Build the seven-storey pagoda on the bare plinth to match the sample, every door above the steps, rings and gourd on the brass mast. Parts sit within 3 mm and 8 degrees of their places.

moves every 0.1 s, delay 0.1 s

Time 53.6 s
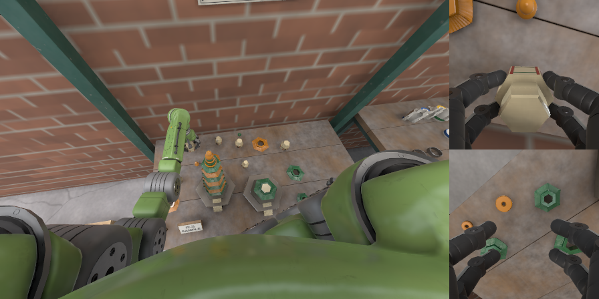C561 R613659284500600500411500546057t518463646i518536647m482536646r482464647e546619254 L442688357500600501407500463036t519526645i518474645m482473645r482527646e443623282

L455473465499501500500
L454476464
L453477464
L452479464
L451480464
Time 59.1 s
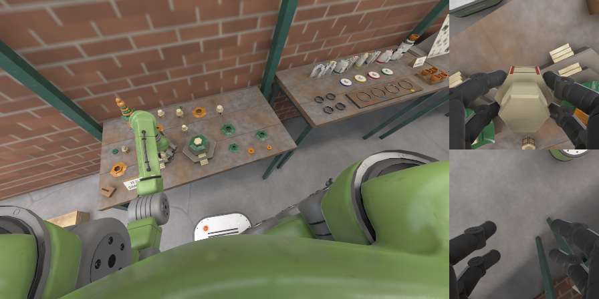C561 R613661284500600500411500546057t518463646i518536647m482536646r482464647e546620254 L423670338500600499403500522036t519526645i518474645m482473646r482527646e437623263

L550504539501524499500
L548506541501523500500
L543509540501520500500
L536510537501516499500
L526509529501511499500
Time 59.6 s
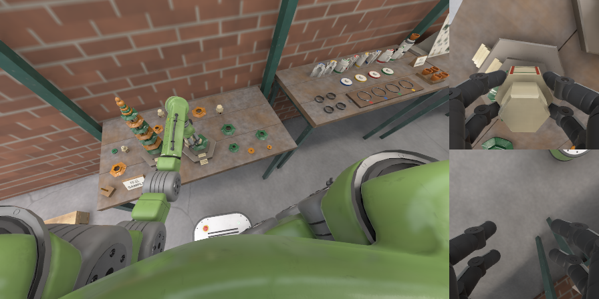C561 R613660284500600500411500546057t518463646i518536647m482536646r482464647e546619254 L448673359499600498420500559036t519526645i518474645m482473646r482527646e444620282

L517507521502507499500
L508504511
L502500503501501500500
hold
L499499499501500500500i501521493m501522493r501477492
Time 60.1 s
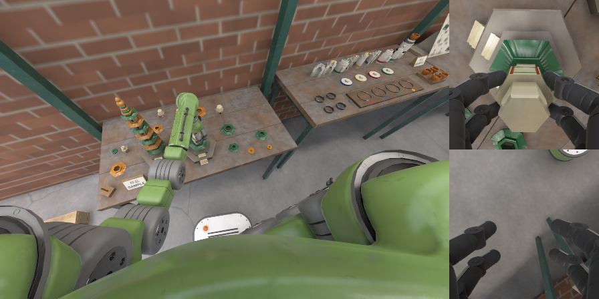C561 R613660284500600500411500546057t518463646i518536647m482536646r482464647e546619254 L455676366500600499426500567036t519526645i518474645m482473646r482527646e448617291

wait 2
Li501521493m501521493r501477492
Li501521493m501521493r501477492
L499503500i501521493m501521493r501477492
L499509500i501521493m501522493r501477492
L499511499i501521493m501522493r501477492
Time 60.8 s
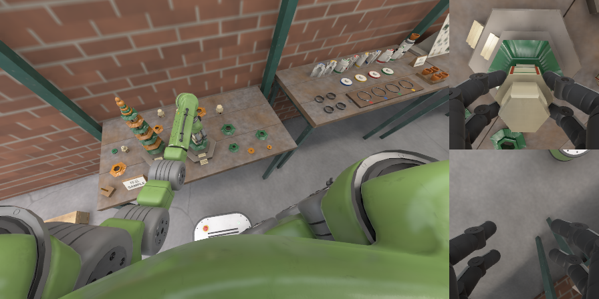C561 R613660284500600500411500546057t518463646i518536647m482536646r482464647e546619254 L455676367500600500426500567036t519526645i518474645m482473646r482527646e448618290

L499510499i501521493m501521493r501477492
L499508499i501521493m501521493r501477492
L500507499i501521493m501521493r501477492
L500505499i501521493m501522493r501477492
Li501521493m501522493r501477492
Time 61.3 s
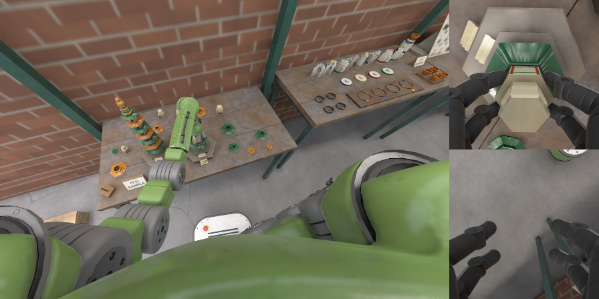C561 R613660284500600500411500546057t518463646i518536647m482536646r482464647e546619254 L455681367500600500425500567036t519526645i518474645m482473646r482527646e448619290

Li501521493m501522493r501477492
Li501521493m501521493r501477492
Li501521493m501521493r501477492
Lt500493498i501511497m501511497r501488497
Lt500501500i500501500m500501500r500499500
Li500499500m500499500r500501500
Lt500501500i500499500m500499500r500501500
L499495499t500502500i500498500m500498500r500501500
L500486499t500503500i500498500m500498500r500502500
L500475500t500504500i500495500m500496500r500504500
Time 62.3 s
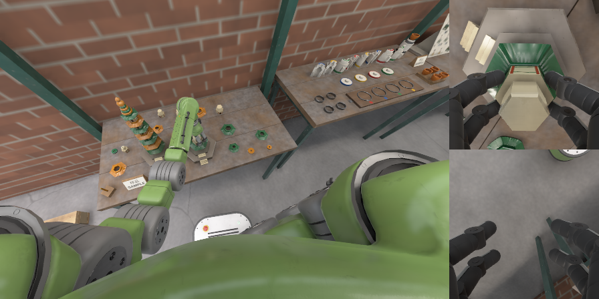C561 R613660284500600500411500546057t518463646i518536647m482536646r482464647e546619254 L454680366499600500426500567042t519529646i518472646m482470646r482530646e448619290

L500467500t500504500i500495500m500496500r500504500
L502466500500497500500t500503501i500496501
L506472501499492500500t500502501
L507482501499491500500m500499501
L504492501i500499500r500501501
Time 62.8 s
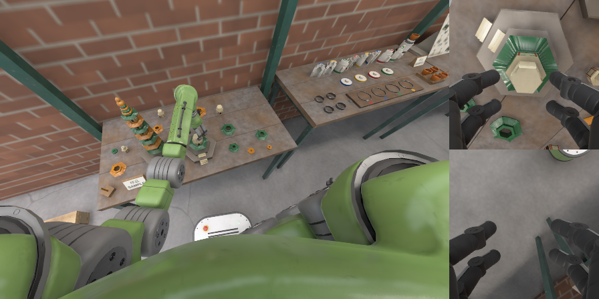C561 R613660284500600500411500546057t518463646i518536647m482536646r482464647e546619254 L456665367499600500421500561052t519534646i518466647m482466646r482534646e448614291

hold
hold
hold
B505501500
B513501500
B522502500
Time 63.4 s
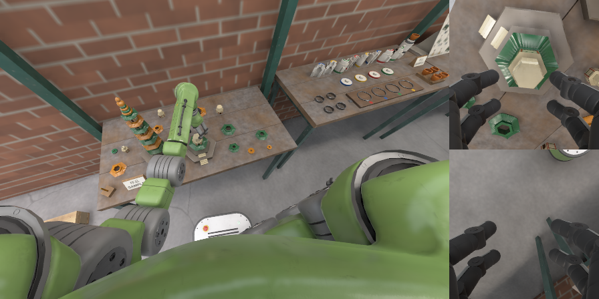C561 R613660284500600500411500546057t518463646i518536647m482536646r482464647e546619254 L457664367499600500419500559053t519534647i518465647m482465647r482535647e449612292

L499502502 B530502500
B537503500
B544504501
B549505501
B553504500
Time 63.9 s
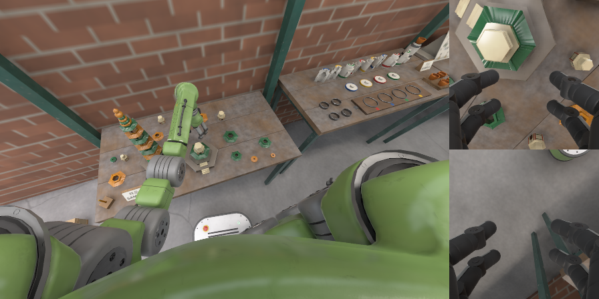C561 R613660284500600500411500546057t518463646i518536647m482536646r482464647e545619254 L457664367499600500419500559053t519534647i518465647m482465647r482535647e448612292

B555504500
B556505501
B556505501
B554505500
B551504500
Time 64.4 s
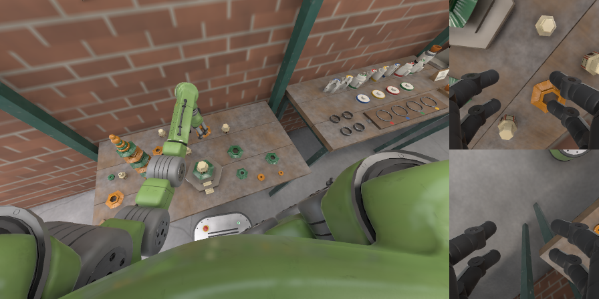C561 R613660284500600500411500546057t518463646i518536647m482536646r482464647e546619253 L457664367499600499419500559053t519534647i518465647m482465647r482535647e449612291

B546504501
B540503501
B533503500
B526502500
B517501500
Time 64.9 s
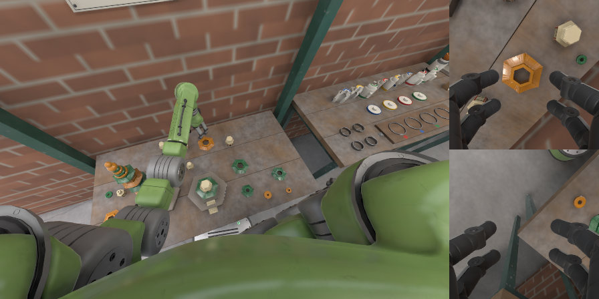C561 R613660283500600500411500546057t518463646i518536647m482536646r482464647e546619253 L457664366500600499419500559053t519534647i518465647m482465647r482535647e449612291

B508500500
hold
hold
hold
hold
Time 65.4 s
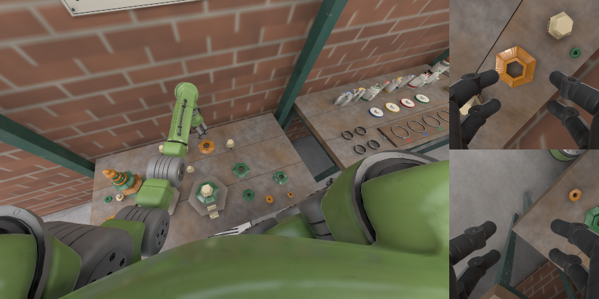C561 R613660284500600500411500546057t518463646i518536647m482536646r482464647e546619254 L457664367499600499419500559053t519534647i518465647m482465647r482535647e449612292

hold
hold
hold
L502507499500498500500
L505516501500494500500
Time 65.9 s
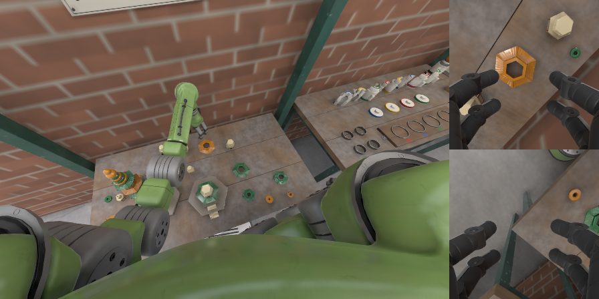C561 R613660284500600500411500546057t518463646i518536647m482536646r482464647e546619254 L457664367499600499419500559053t519534647i518465647m482465647r482535647e449612292

L509526502500488500500
L512533503501483500500
L513537502501481500500
L513536502501481500500
L510530502501485499500
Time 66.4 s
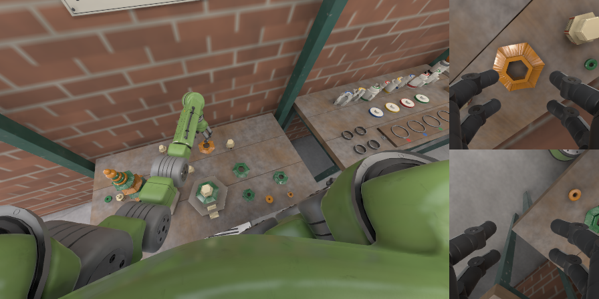C561 R613660284500600500411500546057t518463646i518536647m482536646r482464647e546619254 L462678368499600499408500539053t519534647i518465647m482465647r482535647e451615293

L507522502501490499500
L504511501
L502504499501499500500
hold
hold
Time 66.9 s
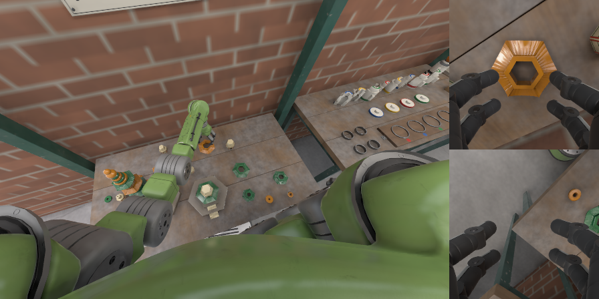C561 R613660284500600500411500546057t518463646i518536647m482536646r482464647e546619254 L465688369500600500403500524053t519534647i518465647m482465647r482535647e452616294

L499509499
L499519499
L499527499
L499529499t500497500i500503500m500503500r500497500
L499525498t500492500i500508500m500509500r500491500
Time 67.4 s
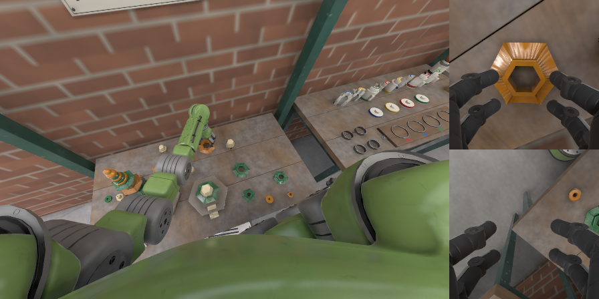C561 R613660284500600500411500546057t518463646i518536647m482536646r482464647e546619254 L465695369500600500403500524053t519534647i518465647m482465647r482535647e453617295

L500517499t500498500i500503500m500503500r500497500
L500509499t500491498i500513497m500513497r500487497
Lt500492498i500513497m500514497r500487497
Lt500490497i500515496m500516496r500485496
Lt500490497i500515496m500516496r500485496
